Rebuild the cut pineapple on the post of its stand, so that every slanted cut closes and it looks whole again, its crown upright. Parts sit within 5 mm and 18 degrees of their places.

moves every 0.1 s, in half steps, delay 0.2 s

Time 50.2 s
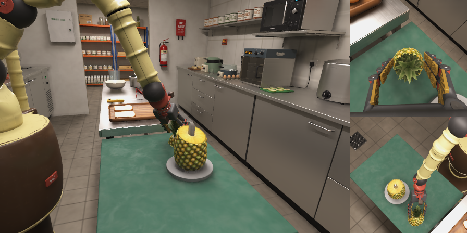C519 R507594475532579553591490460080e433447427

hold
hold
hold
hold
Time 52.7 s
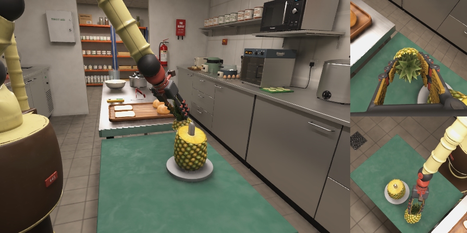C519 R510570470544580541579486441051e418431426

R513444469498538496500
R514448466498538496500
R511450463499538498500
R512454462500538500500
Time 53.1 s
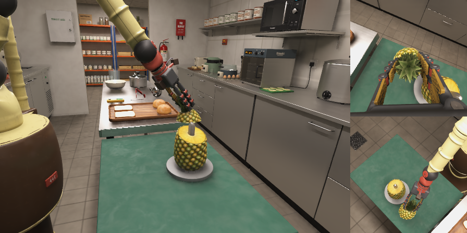C519 R515558464555579525560483422051e408425426

R512458461501538502500
R511462459502538504500
R508462458502538504500
R506464454504538504500
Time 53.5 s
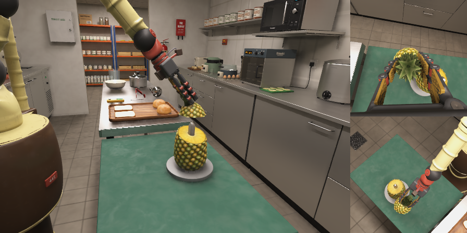C519 R518549456559580508535483408051e403420426

R506466454504536504500
R506468454505536506500
R504472455505536506500
R502476454506536508500
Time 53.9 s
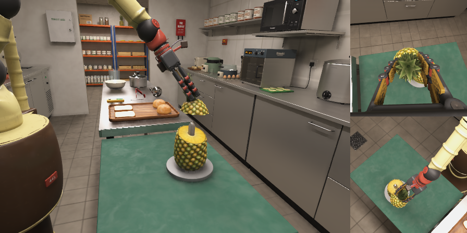C519 R519543447556582494509487401051e401419426

R502478454508536507500
R502482454508536507500
R500484455508536507500
R498488456510536506500
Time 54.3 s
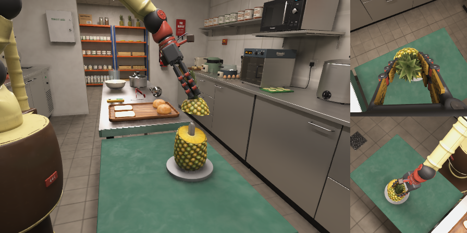C519 R520539438548586484483492402051e401419424

R497490459511534508500
R498496461511534508500
R497504463510534506500
R497516468507528505500
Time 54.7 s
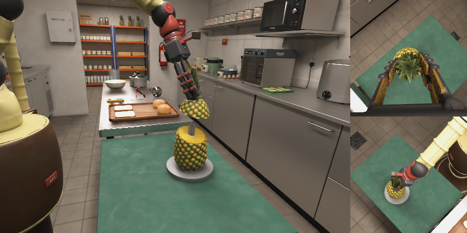C519 R521537429538590479458497409051e404420422

R495522476507522505500
R496520487
R497514495
R496506500499500498500
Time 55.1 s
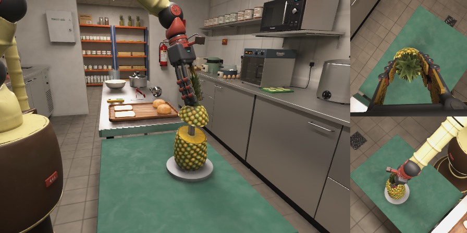C519 R521542423529593478441500419051e409422421

R496498500
hold
hold
hold
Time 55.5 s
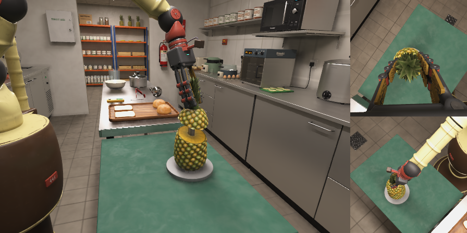C519 R520544423530593478441500420051e410423421

hold
R496496497500502500500
R496500497500504500500
R496504497500506500500
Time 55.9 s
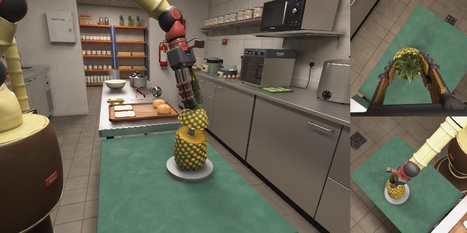C519 R520544423530593478440500420051e410423421

R496508497500506500500
R498512496
R499514498
R497516499
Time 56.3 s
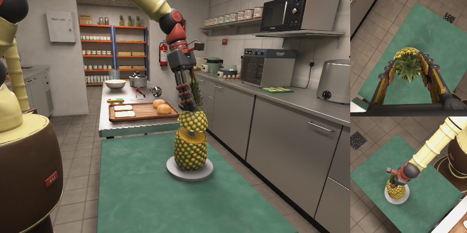C519 R520546423529593476437499422051e411424422

R495520498
R497532499
R500538500
R498530501
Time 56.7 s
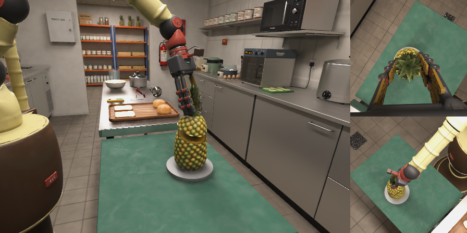C519 R520551423529593476437499422051e414425422

R498516501
R497506499
R497504499
hold
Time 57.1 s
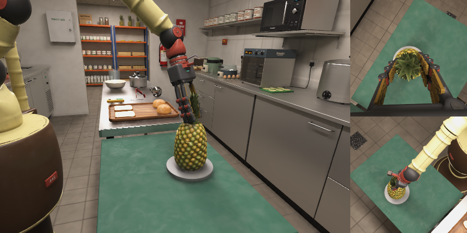C519 R520557423529593475437499422051e417428423

R499502498502500499528
hold
hold
hold
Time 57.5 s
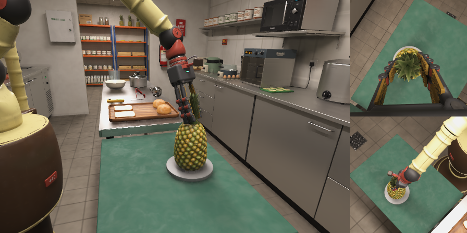C519 R520557423529592475437499422051e417428423

hold
hold
hold
hold
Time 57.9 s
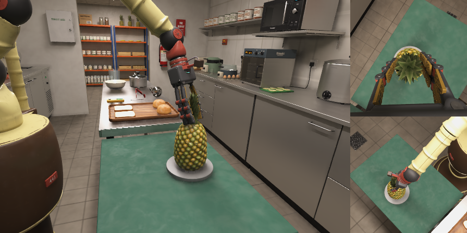C519 R521558423529593476437499422066e418428423

hold
hold
hold
hold
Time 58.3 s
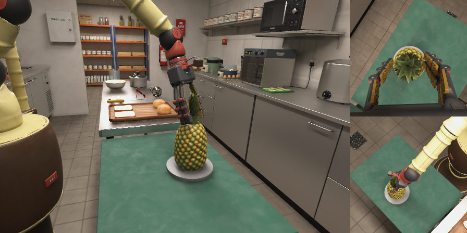C519 R520558423529593476437499422080e417428423

R496494497
hold
hold
hold
R499496498
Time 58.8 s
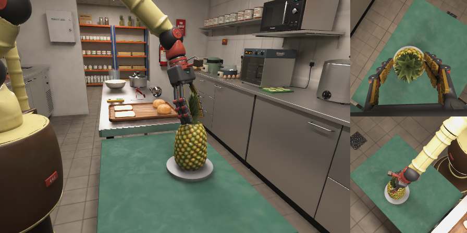C519 R520558423529593476437499422080e417428423

hold
hold
R494488501
R492480502
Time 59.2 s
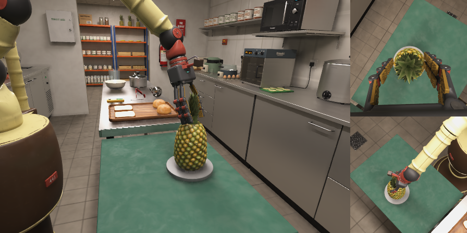C519 R520558423529593476437499422080e417428423

R487464504
R482450509
R478436513
R477430516
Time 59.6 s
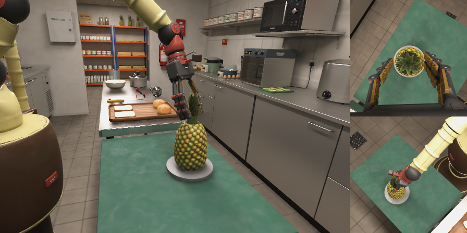C519 R519553424529593476437499422080e414426423

R475428517
R476428514
R477436512
R481446512
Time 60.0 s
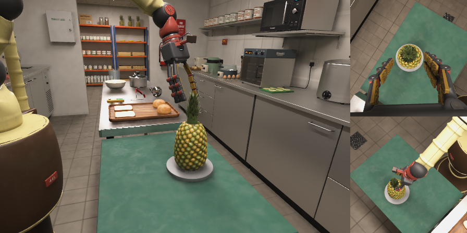C519 R514538428529592476437500422080e405420423

R486460507
R493474504
R496488500
hold
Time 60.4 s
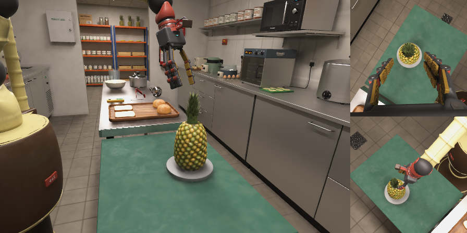C519 R511528430529593476437499422080e398417422

hold
hold
hold
R496496496
hold
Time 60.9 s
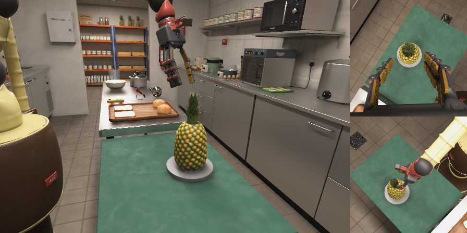C519 R511528430529593476437499422080e398417422

hold
hold
hold
hold
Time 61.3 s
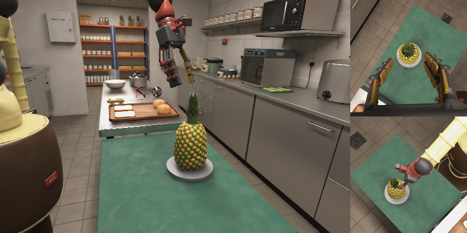C519 R511528430529593476437499422080e397416422

hold
hold
hold
hold
